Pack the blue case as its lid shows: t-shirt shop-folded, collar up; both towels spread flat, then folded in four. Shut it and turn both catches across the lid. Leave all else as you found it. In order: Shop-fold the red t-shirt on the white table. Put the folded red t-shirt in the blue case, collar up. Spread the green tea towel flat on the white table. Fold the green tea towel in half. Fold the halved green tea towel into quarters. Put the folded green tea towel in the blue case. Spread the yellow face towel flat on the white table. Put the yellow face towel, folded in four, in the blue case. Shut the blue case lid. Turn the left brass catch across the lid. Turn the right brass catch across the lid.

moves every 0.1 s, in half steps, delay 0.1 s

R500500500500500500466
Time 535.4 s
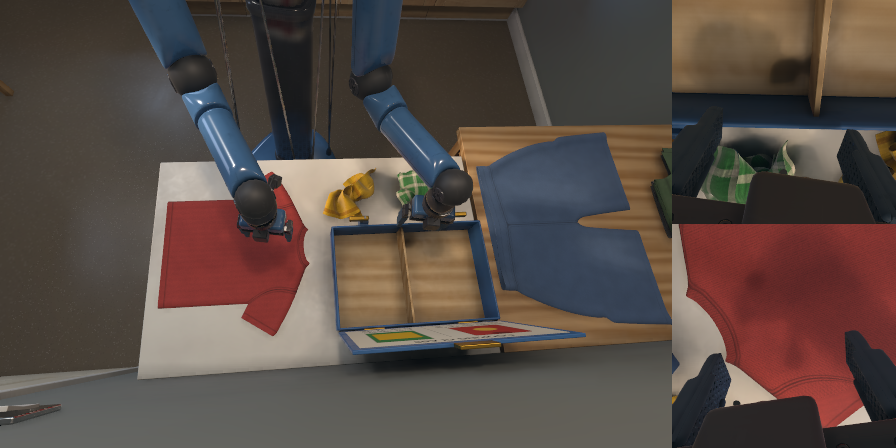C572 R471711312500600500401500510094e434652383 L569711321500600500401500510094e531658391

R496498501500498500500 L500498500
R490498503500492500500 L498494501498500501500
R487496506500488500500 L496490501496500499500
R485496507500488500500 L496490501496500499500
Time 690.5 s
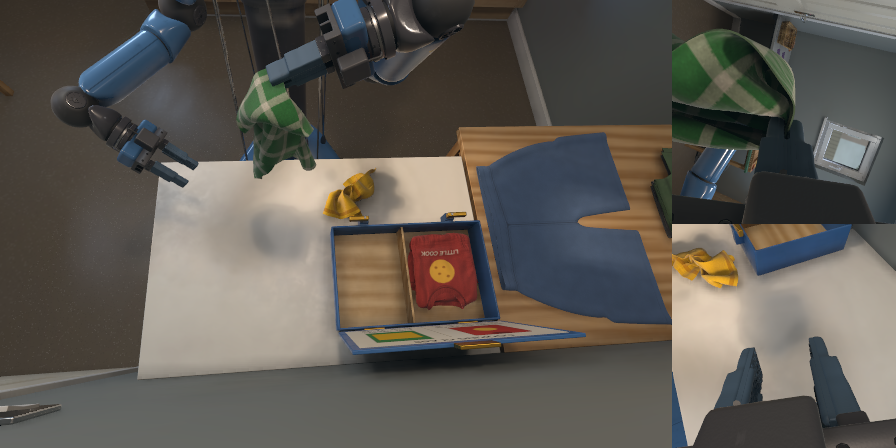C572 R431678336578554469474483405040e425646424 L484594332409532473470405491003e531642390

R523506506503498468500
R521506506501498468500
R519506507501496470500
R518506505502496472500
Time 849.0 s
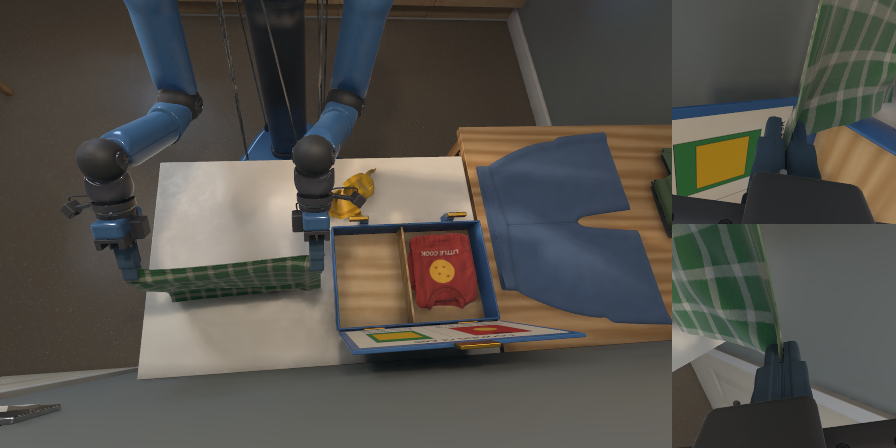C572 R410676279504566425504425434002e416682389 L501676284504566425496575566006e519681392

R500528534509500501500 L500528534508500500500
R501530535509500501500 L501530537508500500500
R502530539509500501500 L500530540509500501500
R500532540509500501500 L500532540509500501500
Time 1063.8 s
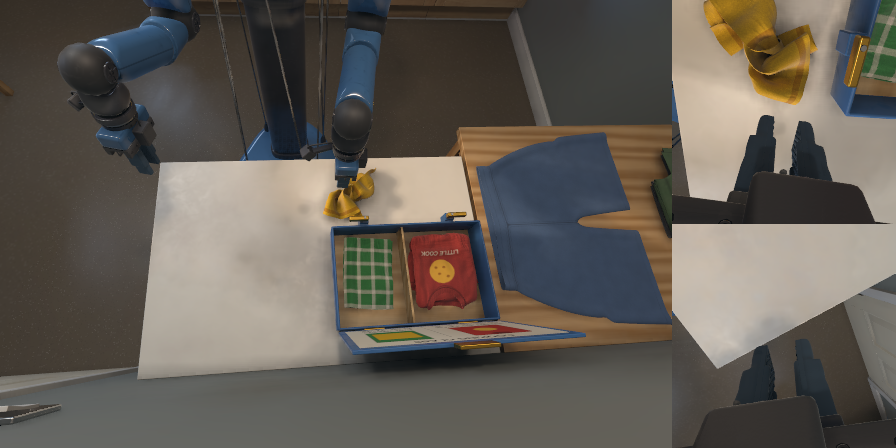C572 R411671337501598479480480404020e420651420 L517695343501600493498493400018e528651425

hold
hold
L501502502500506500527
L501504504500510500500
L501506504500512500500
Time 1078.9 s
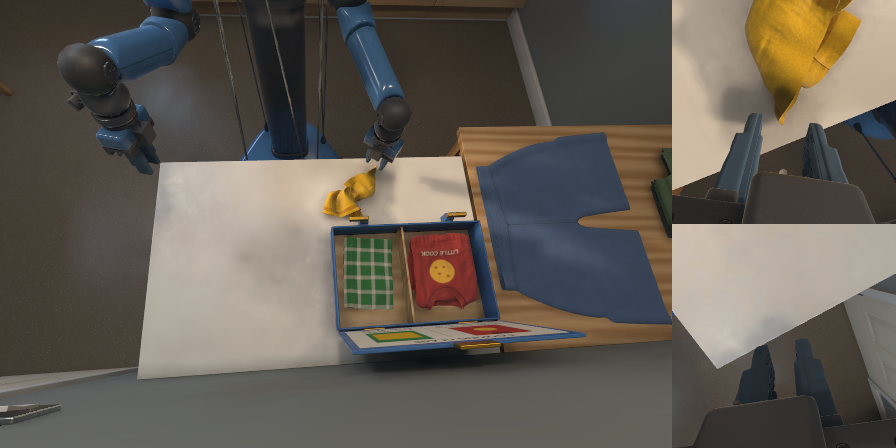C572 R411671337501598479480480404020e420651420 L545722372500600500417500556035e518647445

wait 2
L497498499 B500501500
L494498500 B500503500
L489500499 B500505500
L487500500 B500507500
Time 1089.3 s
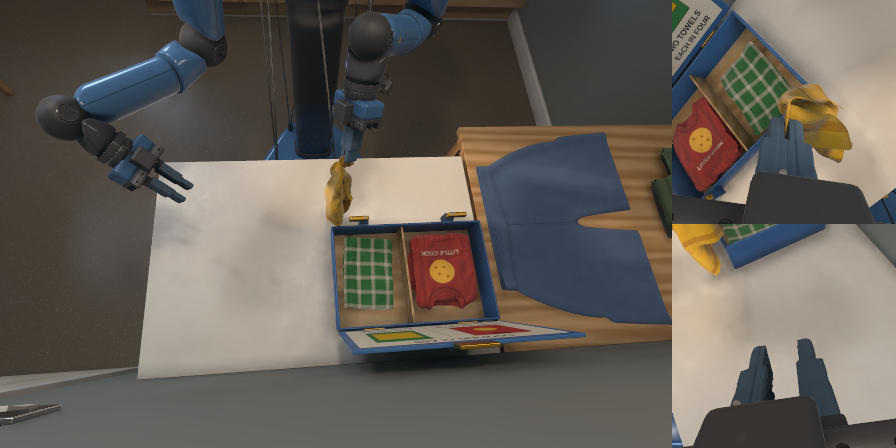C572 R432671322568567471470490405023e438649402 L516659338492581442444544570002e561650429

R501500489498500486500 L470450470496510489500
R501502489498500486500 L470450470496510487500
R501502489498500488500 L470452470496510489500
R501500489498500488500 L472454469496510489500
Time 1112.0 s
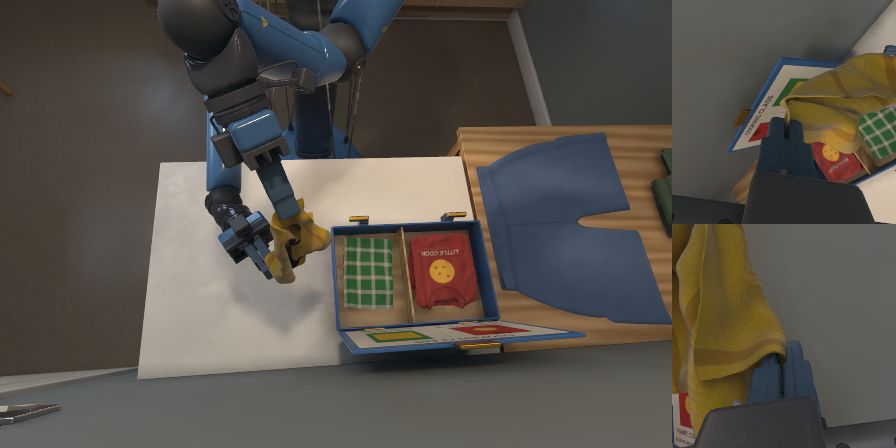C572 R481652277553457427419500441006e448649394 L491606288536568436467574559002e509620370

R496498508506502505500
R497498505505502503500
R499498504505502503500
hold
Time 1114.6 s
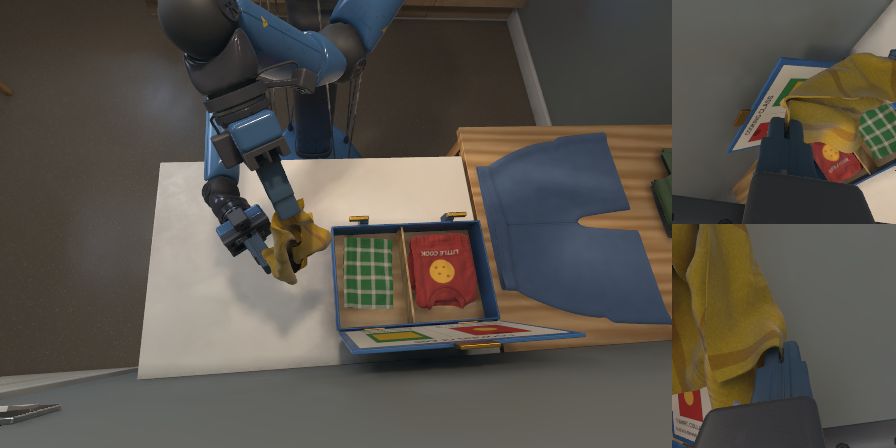C572 R481651279553463424418500442002e448650400 L491606288536568436467574559002e509620370

hold
hold
hold
hold
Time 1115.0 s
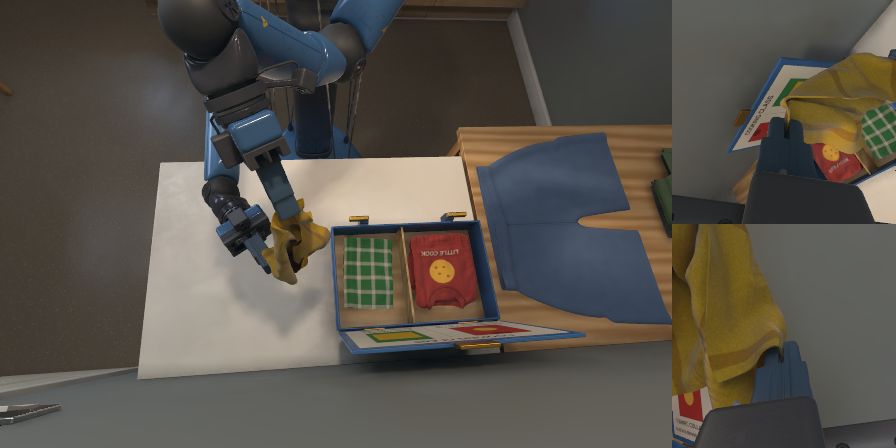C572 R481651279553463424418500442002e448650400 L491606288536568436467574559002e509620370

hold
hold
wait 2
R496500499499500503500 L500500500
R493500498500498506500 L501502497500502500500
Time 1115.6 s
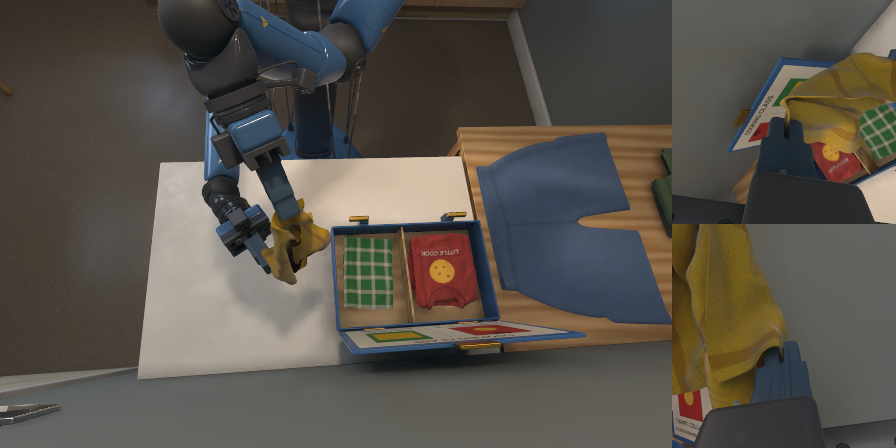C572 R480651279554463424418500442002e448650400 L491606288536568436467574559002e509620370

R491500499500498508500
R491498499499500511500 L501500497500502500500
R491498497499500511500 L501500496498504501500
R489498497499498511500 L501502496498504501500
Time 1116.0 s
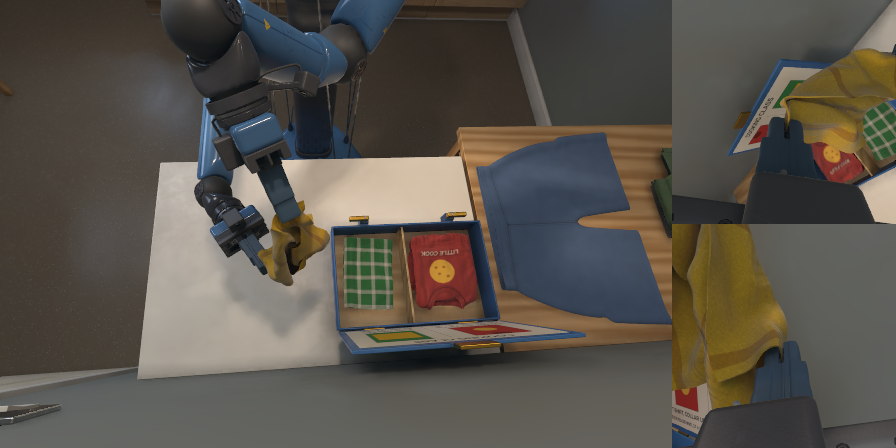C572 R479651278557466425419494442002e447650400 L491606287535568435468573560002e510620370

R487498498498498513500 L501502496500504500500
R486498496498500515500 L501502496500504500500
R486498496500500515500 L500502494500504500500
R486498496498498515500 L502504493500504500500
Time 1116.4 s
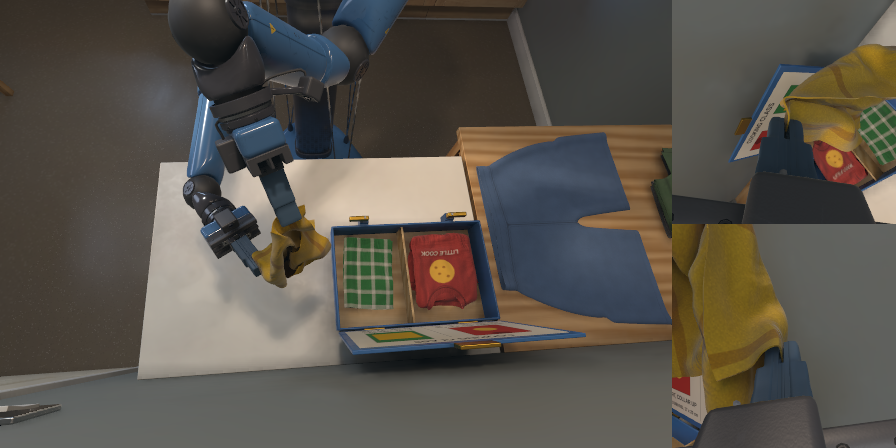C572 R476651278560472425420486441002e446650399 L491607286533568434470574561002e511621370

R484496497499498517500 L502504493500506500500
R484496495499498517500 L502504493500506500500
R484498495500498519500 L502504493500506500500
R481496493500498519500 L500504494500506500500
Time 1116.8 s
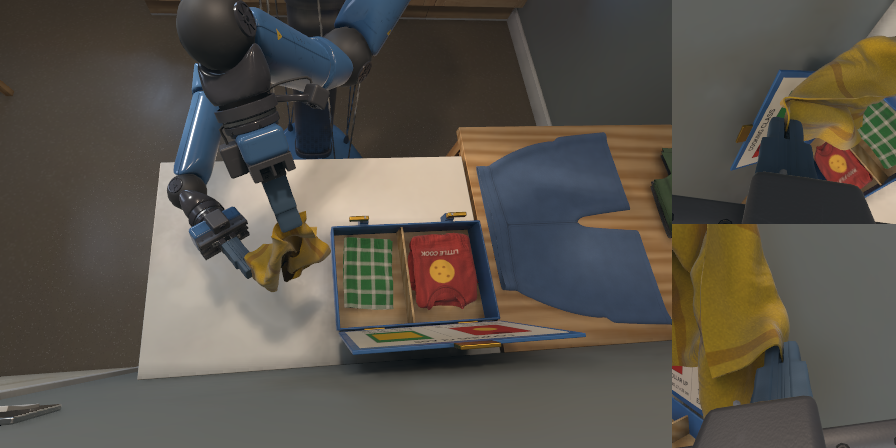C572 R472651277565479427424476440002e445649398 L492608284530568433472573562002e512621369

R482496495498498520500 L500506494500506500500
R482496495498498521500 L500506494500506500500
R481496493498498521500 L502506493500506500500
R481494493498498521500 L501506491500506500500
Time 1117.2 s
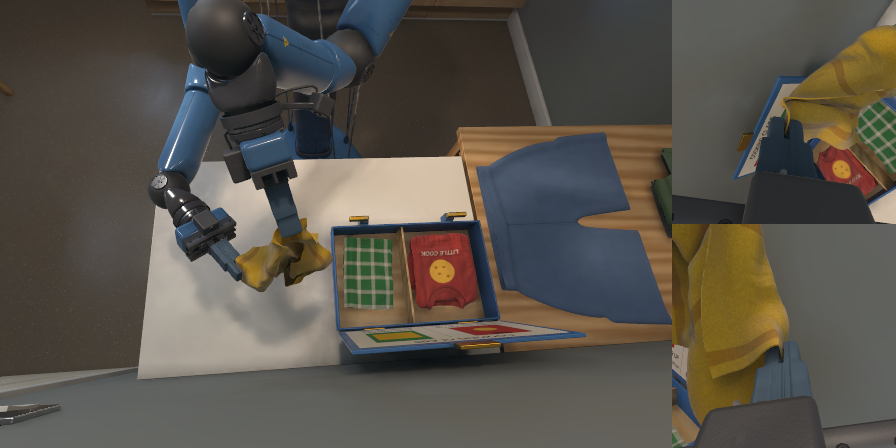C572 R468650275568489428430463439002e444649396 L492610283527568432475573564002e513622369

R483494493499498523500 L501506491500506500500
R481494493499498523500 L501506491500506500500
R481494493499498523500 L500506492500508500500
R482494491499498523500 L500506492500508500500
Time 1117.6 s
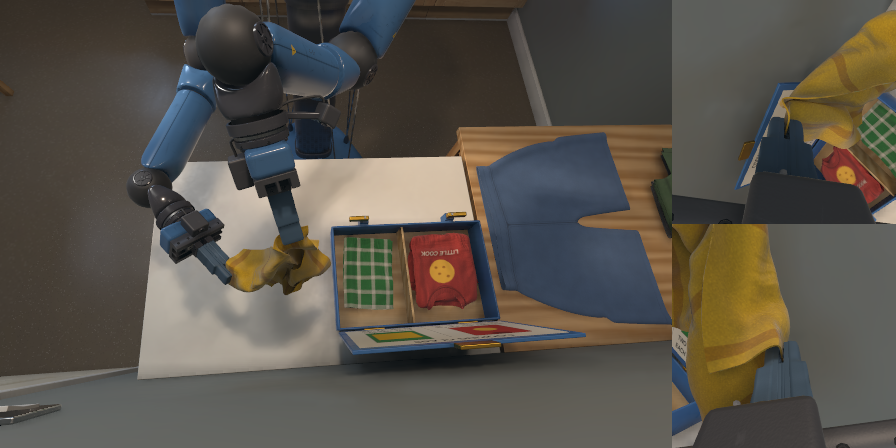C572 R464649274570500429438451439002e442648394 L492611281524568431479573565002e515623369

R483494493499498523500 L500506492500506500500
R483492493498498521500 L499508490501506502500
R482492491500498521500 L501510489500506500500
R483492493500498521500 L501510491500506500500
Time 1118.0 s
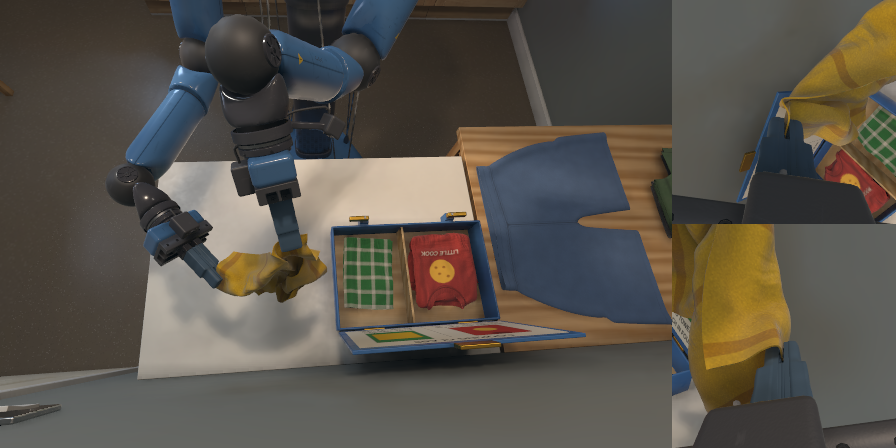C572 R460648272570512430448441438002e441647390 L492613279520569430481573566002e516624369

R483490493500498519500 L500508492500506500500
R482490491500498519500 L500508492500506500500
R482490491498498520500 L500508492500506500500
R485488492498498520500 L499508490500506500500
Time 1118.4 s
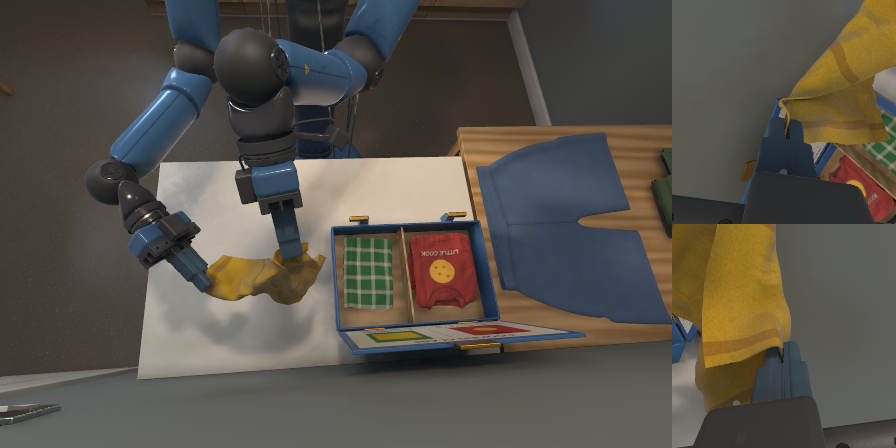C572 R456646270569522431458434438002e439646387 L492615277517569430484572567002e518624369

R485488492500498519500 L499508490500506500500
R485488492500498519500 L501510491500506500500
R487486492499498517500 L501510491500506500500
R487486492499498517500 L500508492500506500500
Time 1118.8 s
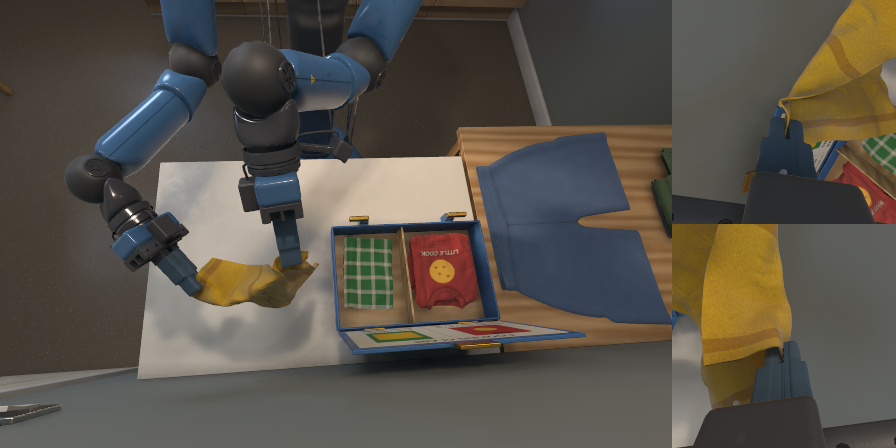C572 R452643268566531431469428438002e437644383 L492617274514569429487572568002e519625368

R487488492499498517500 L500508492500506500500
R487488492499498517500 L500510492500506500500
R487488493499498517500 L500510494500504500500
R489486493498498515500 L500510494500504500500
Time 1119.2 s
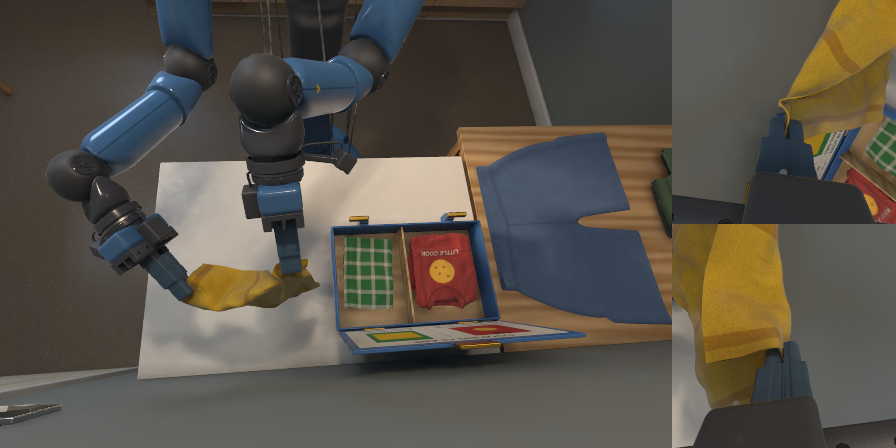C572 R450641266562539432479425438002e436643379 L491619272511569429490572568002e521626368

R489488493500498515500 L500508494500506500500
R491488492500498515500 L500508494
R491488492498498515500 L500508494500504500500
R492488494498498513500 L500506494500504500500
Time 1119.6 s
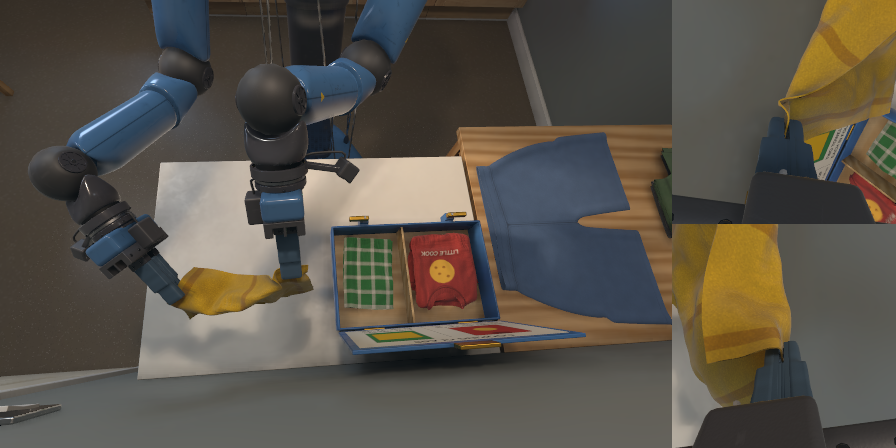C572 R447638264558546433489422438002e435641375 L491622271508569428492572569002e522626368

R494488494499500511500 L498506494500504500500
R494490494499500511500 L498506494500504500500
R494490495499498511500 L501506496500504500500
R494490495501498510500 L501506496
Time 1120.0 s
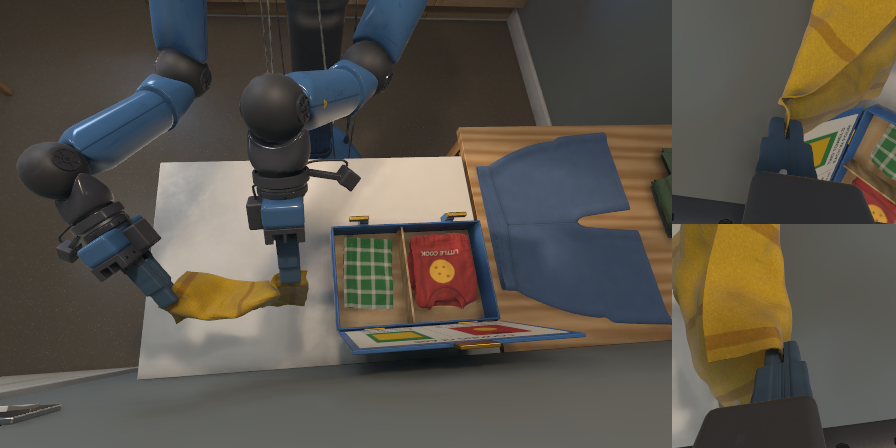C572 R446636263555550433496421438002e435639372 L491623269506569428494572569002e522626368

R494492495500500508500 L501504496500502500500
R494492495499500509500 L501504496500502500500
R497494497498498507500 L499504498500502500500
R497494499500498506500 L499502498500502500500
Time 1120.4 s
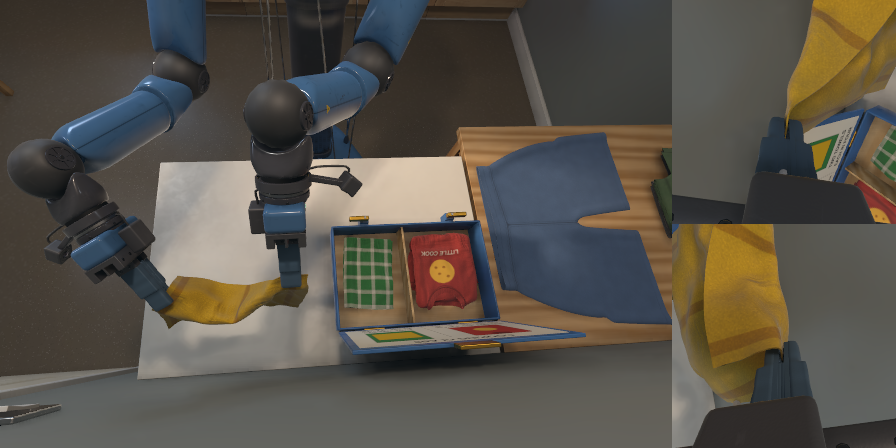C572 R444634262552553433502421439002e434638370 L491624268505570428495572569002e523627368

hold
L500500500
R500498500
hold
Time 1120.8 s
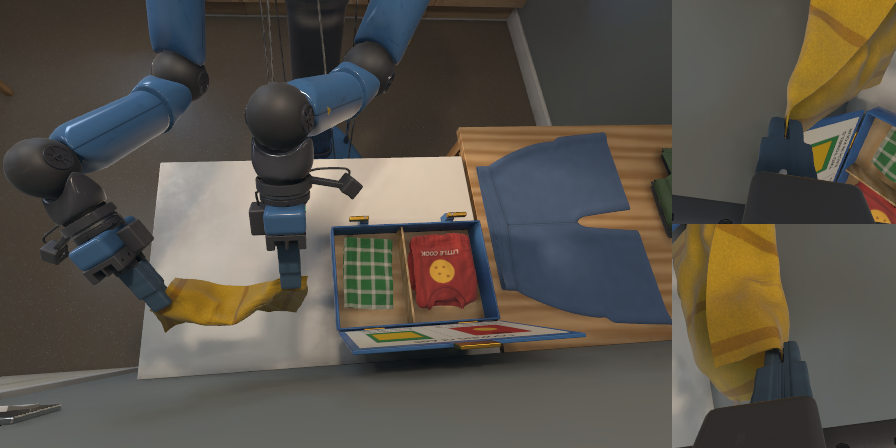C572 R444634261551555433504421438002e434637369 L491625268504570428496572569002e523627368

hold
hold
hold
hold
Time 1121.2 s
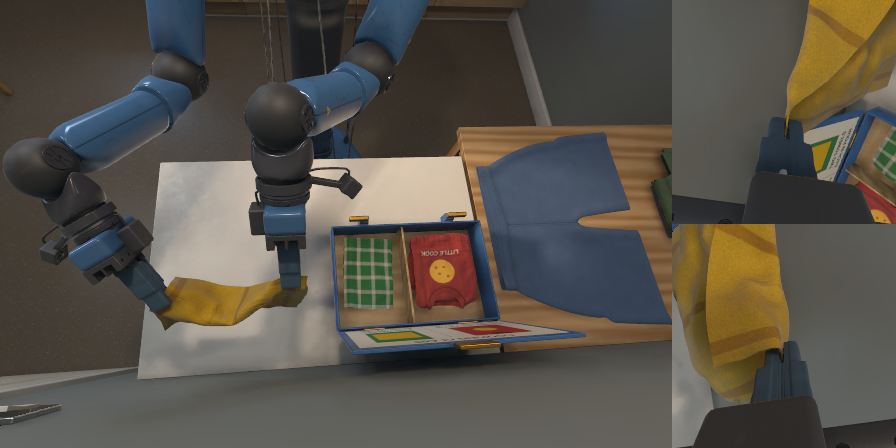C572 R444634261551554433504421438002e434637369 L491625268504570428496572569002e523627368

hold
hold
hold
hold
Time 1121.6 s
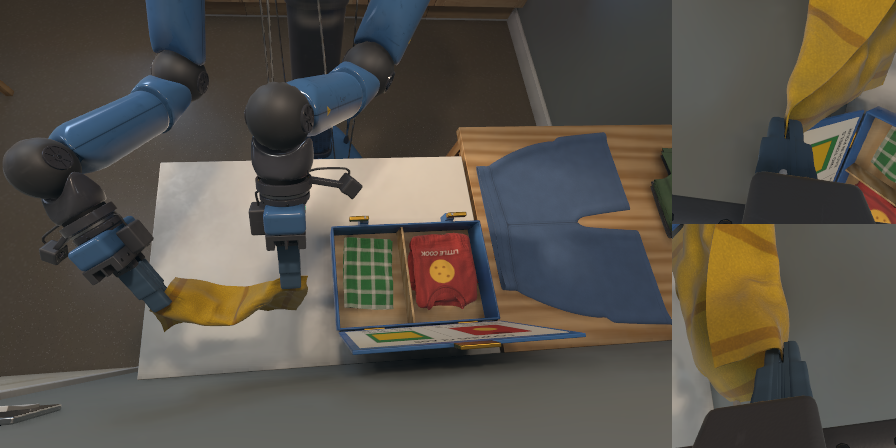C572 R444634261551554433504421438002e434637369 L491625268504570428496572569002e523627368

R500502500 L501500502
R500510500e500510500 L501508502e500510500
R501522502e500524500 L500522500e500524500
R500534500e500536500 L500536500e500536500
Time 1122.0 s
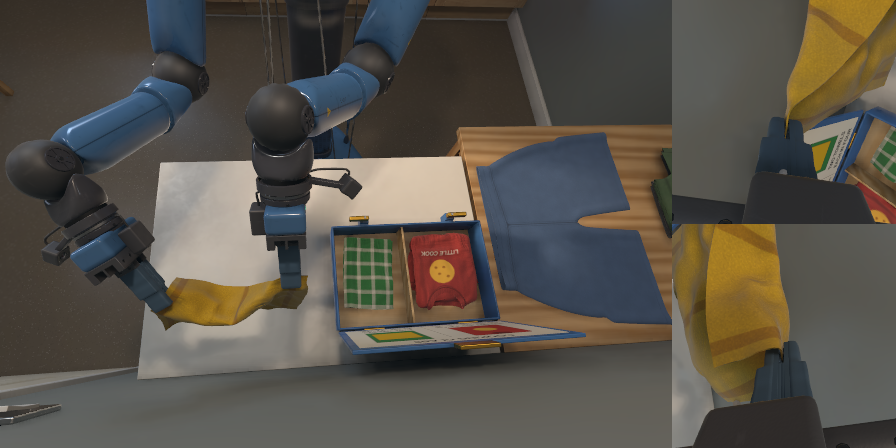C572 R444635261551554433504421439002e434638369 L491626268504570428496572569002e523628368

R500544500e501542502 L500546500e501542502
R500552500e501544504 L500552500e503546503
R500546500e501544502 L500546500e501544502
R501542502e500542500 L500542500e500542500
